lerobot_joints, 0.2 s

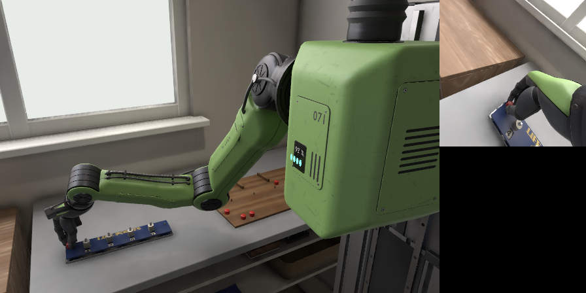R joints 14 31 93 -86 55, 517 -434 31, 0 -1 -100, 54 -84 0, 4, tips 18 37 124, 22 61 125, 5 52 123, -10 43 56. Torso joints 641. Base. Camera 357 341 538, -28 -90 -34, -95 31 -1
{"j1.pos": 14.2, "j2.pos": 31.0, "j3.pos": 92.6, "j4.pos": -86.1, "j5.pos": 55.3, "grip.pos": 4, "thumb_x.pos": 17.6, "thumb_y.pos": 37.1, "thumb_z.pos": 123.8, "index_x.pos": 21.9, "index_y.pos": 61.0, "index_z.pos": 125.2, "middle_x.pos": 5.4, "middle_y.pos": 51.6, "middle_z.pos": 123.2, "ring_x.pos": -9.9, "ring_y.pos": 42.9, "ring_z.pos": 55.6, "t1.pos": 641.2, "forward.pos": 0.0, "left.pos": 0.0, "turn_left.pos": 0.0}

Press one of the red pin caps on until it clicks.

{"j1.pos": 14.3, "j2.pos": 30.8, "j3.pos": 91.9, "j4.pos": -85.6, "j5.pos": 55.3, "grip.pos": 0, "thumb_x.pos": 16.8, "thumb_y.pos": 59.0, "thumb_z.pos": 114.8, "index_x.pos": 20.4, "index_y.pos": 42.4, "index_z.pos": 117.2, "middle_x.pos": 6.4, "middle_y.pos": 52.4, "middle_z.pos": 123.9, "ring_x.pos": -9.9, "ring_y.pos": 42.8, "ring_z.pos": 55.9, "t1.pos": 641.1, "forward.pos": 0.0, "left.pos": 0.0, "turn_left.pos": 0.0}
